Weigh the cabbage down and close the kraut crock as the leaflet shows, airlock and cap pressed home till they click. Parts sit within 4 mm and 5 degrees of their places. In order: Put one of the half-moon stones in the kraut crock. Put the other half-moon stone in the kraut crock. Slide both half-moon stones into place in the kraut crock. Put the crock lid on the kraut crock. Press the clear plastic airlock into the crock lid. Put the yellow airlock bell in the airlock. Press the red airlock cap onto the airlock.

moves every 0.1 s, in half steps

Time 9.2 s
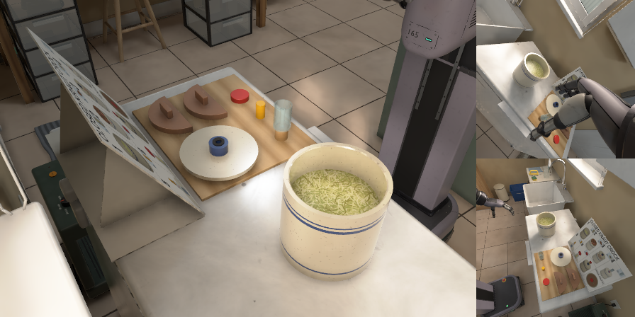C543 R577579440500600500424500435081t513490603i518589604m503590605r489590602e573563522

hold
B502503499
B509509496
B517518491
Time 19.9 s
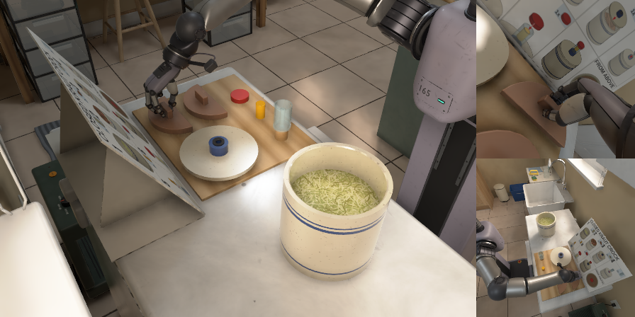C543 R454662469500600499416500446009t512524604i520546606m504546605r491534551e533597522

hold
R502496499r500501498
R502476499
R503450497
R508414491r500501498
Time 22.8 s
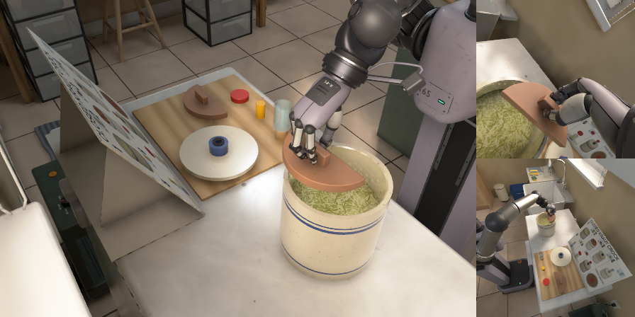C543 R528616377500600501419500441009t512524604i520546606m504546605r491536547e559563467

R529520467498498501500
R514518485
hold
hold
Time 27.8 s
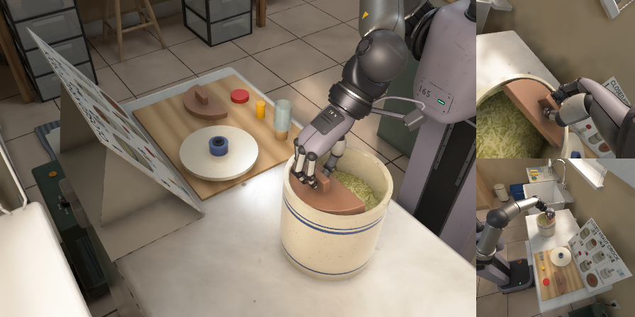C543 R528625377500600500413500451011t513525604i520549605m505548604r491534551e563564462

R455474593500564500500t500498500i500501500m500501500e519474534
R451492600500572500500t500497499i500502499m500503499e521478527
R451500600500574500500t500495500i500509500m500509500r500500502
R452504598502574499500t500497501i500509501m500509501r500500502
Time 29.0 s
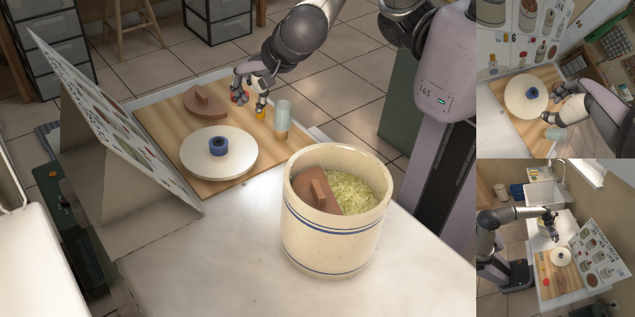C543 R504626426500600500427500568027t513520605i520559605m505559605r491534555e564560469

R458522585500572500500
R458522583500572500500
R460522583502572499500e453530503
R459522581503574501500e449532506
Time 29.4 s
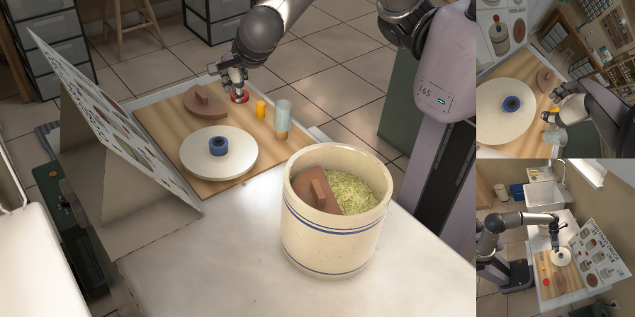C543 R496631442500600499468501595027t513520605i520559605m505559605r491534555e558564468

R461522580503574501500e446534509
R460522578500572500500
R462520578500572500500
R462520578500572500500
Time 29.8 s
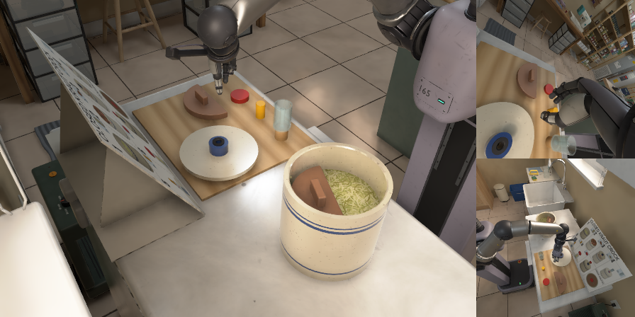C543 R488635457500600499513501599027t513520605i520559605m505559605r491534555e548570470

R462520578502572499500
R462522576502572499500
R464524575502572499500
R465530573501570502500
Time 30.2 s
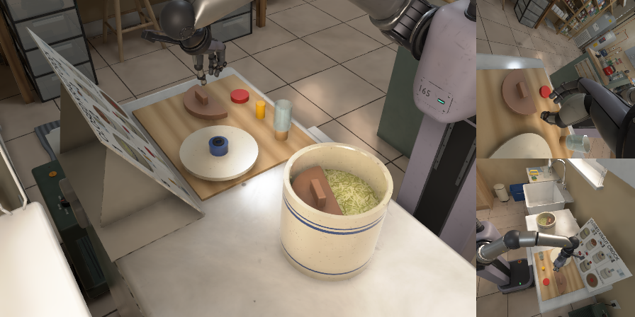C543 R481639470501600500555500583027t513520605i520559605m505559605r491534555e538580474

R469538565501564502500
R474550555501554502500
R483554539500540500500
R491552524500524500500
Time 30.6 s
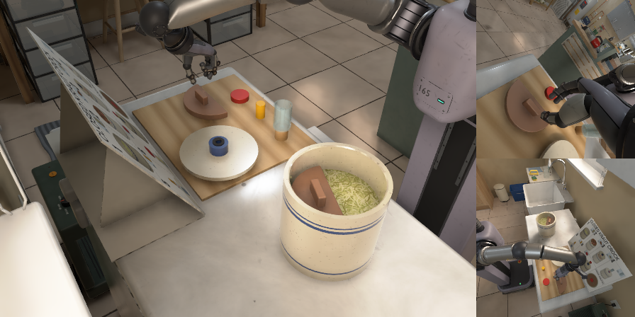C543 R476648481500600500580500559027t513520605i520559605m505559605r491534555e530592479

R497538511
hold
R502506499
hold
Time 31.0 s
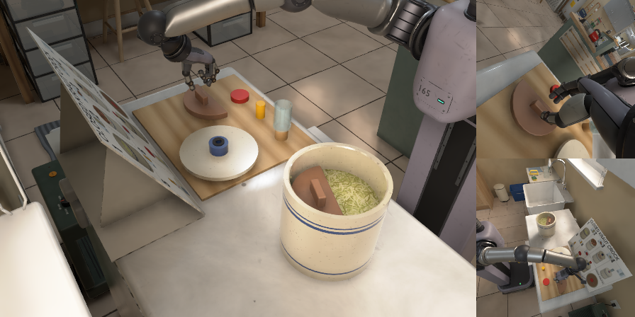C543 R475653482500600500583500555027t513520605i520559605m505559605r491534555e528595480

hold
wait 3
R503496497
hold
hold
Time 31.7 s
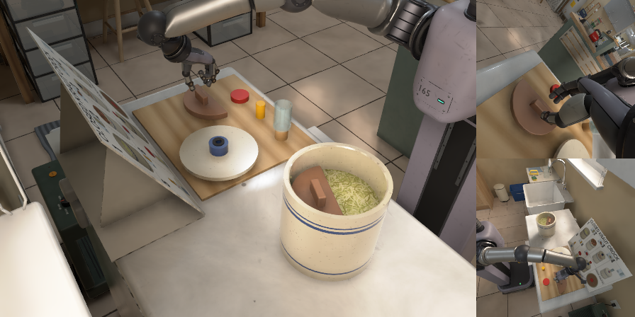C543 R475653482500600500583500556027t513520605i520559605m505559605r491534555e528595480

hold
hold
R504510501
R504524501
R504534501
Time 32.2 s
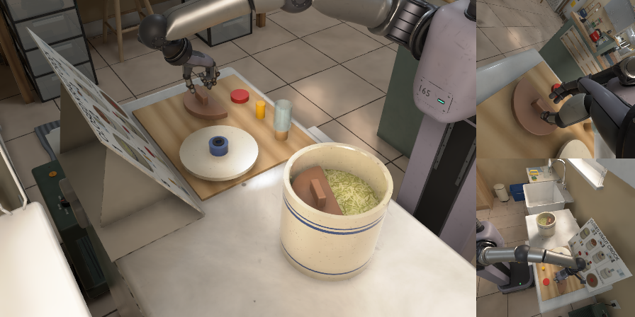C543 R476655482500600500583500556027t513520605i520559605m505559605r491534555e528596480

R503536501e494516506
R503532501
R503524501
R504512499
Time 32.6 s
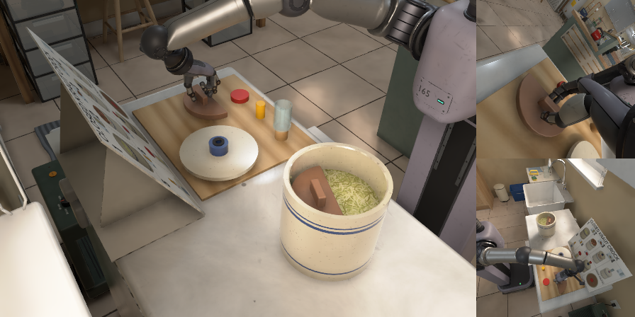C543 R476661482500600500583500556027t513520605i520559605m505559605r491534555e527598481

hold
hold
R502498499t500505500i500496500m501497501
Rt500506500i500495500m501496501
